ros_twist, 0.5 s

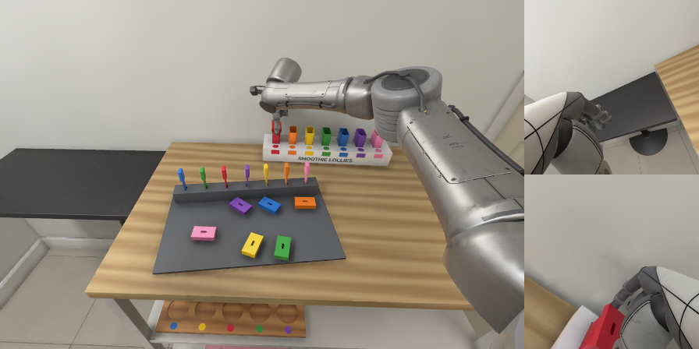R 882 -325 918, -1 1 -100, 93 -37 -1, 41, tips 12 11 134, 18 87 135, 7 49 68, -11 47 61. L 561 353 1128, 0 0 -100, -100 0 0, 104, tips 9 10 133, 25 -112 135, 7 -113 135, -11 -113 131. Base. Head -18 39. Camera 137 -26 1348, 73 -24 -63, -31 -95 0

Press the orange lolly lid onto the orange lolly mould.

right_twist: {linear: {x: -0.033, y: 0.002, z: 0.063}, angular: {x: -0.03, y: 0.01, z: 0.18}}
right_gripper: {position: 0.061}
right_thumb: {thumb_x: -0.002, thumb_y: -0.019, thumb_z: 0.000}
right_index: {index_x: -0.002, index_y: 0.023, index_z: 0.000}
right_middle: {middle_x: 0.000, middle_y: -0.002, middle_z: 0.016}
right_ring: {ring_x: 0.000, ring_y: -0.004, ring_z: 0.015}
left_twist: {linear: {x: 0.000, y: 0.000, z: 0.000}, angular: {x: 0.00, y: 0.00, z: 0.00}}
left_gripper: {position: 0.104}
left_thumb: {thumb_x: 0.000, thumb_y: 0.000, thumb_z: 0.000}
left_index: {index_x: 0.000, index_y: 0.000, index_z: 0.000}
left_middle: {middle_x: 0.000, middle_y: 0.000, middle_z: 0.000}
left_ring: {ring_x: 0.000, ring_y: 0.000, ring_z: 0.000}
cmd_vel: {linear: {x: 0.000, y: 0.000}, angular: {z: 0.000}}
head: {pan: 0.00, tilt: 0.00}
